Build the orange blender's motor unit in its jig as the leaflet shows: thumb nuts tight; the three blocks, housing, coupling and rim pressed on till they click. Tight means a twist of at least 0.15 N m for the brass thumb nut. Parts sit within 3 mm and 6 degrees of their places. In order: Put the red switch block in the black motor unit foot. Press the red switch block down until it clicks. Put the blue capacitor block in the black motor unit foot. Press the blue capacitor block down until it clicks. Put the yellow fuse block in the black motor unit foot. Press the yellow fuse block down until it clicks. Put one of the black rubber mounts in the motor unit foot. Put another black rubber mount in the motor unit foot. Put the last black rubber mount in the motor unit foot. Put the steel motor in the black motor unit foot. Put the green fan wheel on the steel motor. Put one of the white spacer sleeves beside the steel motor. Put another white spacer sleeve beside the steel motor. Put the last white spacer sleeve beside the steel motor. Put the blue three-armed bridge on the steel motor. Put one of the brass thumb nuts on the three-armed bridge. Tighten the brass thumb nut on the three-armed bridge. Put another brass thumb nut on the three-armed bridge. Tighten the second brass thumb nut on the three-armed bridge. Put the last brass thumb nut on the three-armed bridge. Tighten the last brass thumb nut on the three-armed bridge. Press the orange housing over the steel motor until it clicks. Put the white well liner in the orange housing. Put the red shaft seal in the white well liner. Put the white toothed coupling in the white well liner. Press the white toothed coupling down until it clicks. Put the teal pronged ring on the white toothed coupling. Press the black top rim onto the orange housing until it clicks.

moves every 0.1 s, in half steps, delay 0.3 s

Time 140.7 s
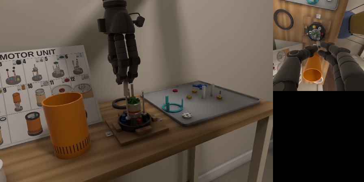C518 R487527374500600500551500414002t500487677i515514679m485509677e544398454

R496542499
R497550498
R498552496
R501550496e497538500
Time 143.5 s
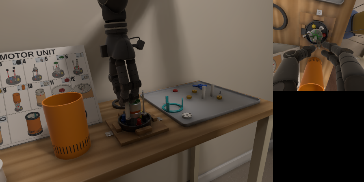C518 R486542374500600500551500414019t500479677i515520678m485520678e542409453

R563482543500518500500
R573508555500522500500
R579526557500522497500e597522540
R581524556500522497500e604518538
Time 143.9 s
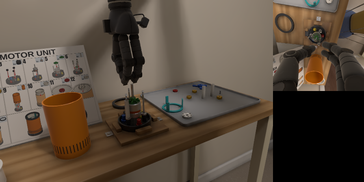C518 R490527376499600500549501413019t500479677i515520678m485520678e550397457

R579524555500524500500e611518534
R580524553500524500500
R579524555501522498500
R581524556501522498500
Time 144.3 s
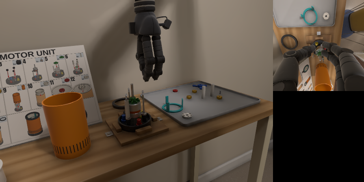C518 R508530391500600500532500405019t500479677i515520678m485520678e571400466

R581524556503524500500e621518513
R579522557503524500500e619512507
R578522556500522500500e623514500
R577522553500522500500e630518495
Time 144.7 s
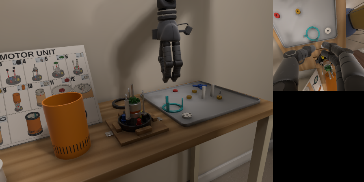C518 R526536404500600500515500401019t500479677i515520678m485520678e597405471

R581524556501524498500e624518489
R578522556501524498500
R573520550500520500500
R563516543502518501500
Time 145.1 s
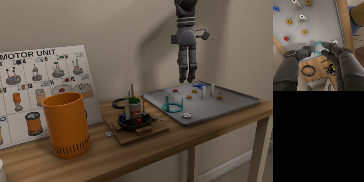C518 R544542417499600500497500400019t500479677i515520678m485520678e624408471

R548514532503514500500e584530476
R532508521501510498500
R516504509
hold
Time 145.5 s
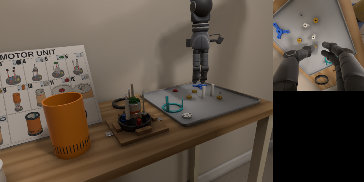C518 R560547429499600500480499402019t500479677i515520678m485520678e649412467

hold
hold
hold
hold
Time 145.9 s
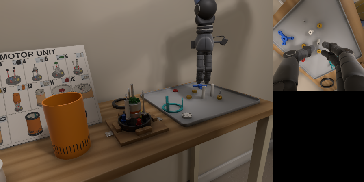C518 R564549433500600500476500403019t500479677i515520678m485520678e655415465

hold
hold
R500516497
R501536498
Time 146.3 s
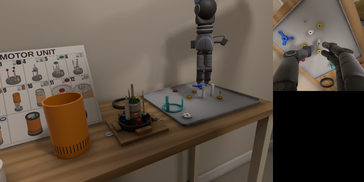C518 R564548433500600500476500403019t500479677i515520678m485520678e655415465

R502536497
R501526496
R501512496
R500500497
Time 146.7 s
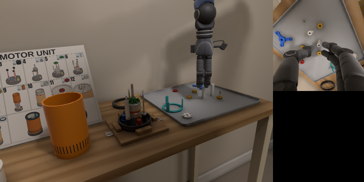C518 R564554433500600500476500403019t500479677i515520678m485520678e654417465

hold
Rt500505500i500496500m500495500
R500498497t500506500i500495500
Ri500495500m500494500
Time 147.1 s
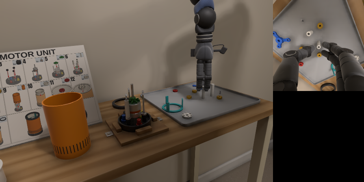C518 R564557433500600500476500403019t500479677i515520678m485520678e653419466

Rt500506500i500495500m500494500
Rt500505500i500495500m500494500
Rt500501500i500499500m500494500
Rt500502499i500498499m500499499
